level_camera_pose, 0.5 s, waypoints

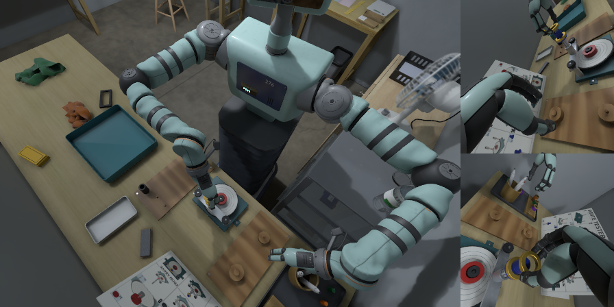R -31 645 193, 0 100 -2, 42 -2 -91, 34, tips 12 16 105, 18 62 106, 3 62 105. L 181 654 22, -17 99 2, 98 17 -9, 41, tips 12 -12 105, 17 -66 105, 3 -66 105. Base. Camera 850, 4 88 47, 100 -5 0
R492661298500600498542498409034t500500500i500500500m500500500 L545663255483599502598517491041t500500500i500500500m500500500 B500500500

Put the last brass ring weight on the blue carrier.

R493666298500600499542499409019t501511498i500493499m500496499 Li500499500
